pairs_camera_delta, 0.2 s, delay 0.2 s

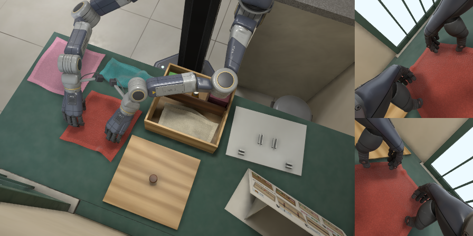R -387 -10 1147, -8 37 92, -4 93 -38, 51, tips 15 14 125, 21 80 126, 4 80 126, -13 80 122, -28 82 109. L -239 45 1132, -8 37 93, 66 -68 32, 51, tips 15 -14 125, 21 -80 125, 4 -80 125, -13 -80 121, -27 -83 109. Base. Camera 1130, 7 -36 -93

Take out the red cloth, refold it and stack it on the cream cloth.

R: position x=+2 y=+1 z=+13 rotation rx=+0.1 ry=+0.0 rz=-0.1 grip=+1 thumb thumb_x=+0 thumb_y=-1 thumb_z=+0 index index_x=+0 index_y=+0 index_z=+0 middle middle_x=+0 middle_y=+0 middle_z=+0 ring ring_x=+0 ring_y=+0 ring_z=+0 little little_x=+0 little_y=+0 little_z=+0 | L: position x=+1 y=-1 z=+13 rotation rx=+0.3 ry=+0.2 rz=+0.1 grip=+1 thumb thumb_x=+0 thumb_y=+0 thumb_z=+0 index index_x=+0 index_y=+0 index_z=+0 middle middle_x=+0 middle_y=+0 middle_z=+0 ring ring_x=+0 ring_y=+0 ring_z=+0 little little_x=+0 little_y=+0 little_z=+0 | base forward=+0 left=+0 turn_left=+0.0
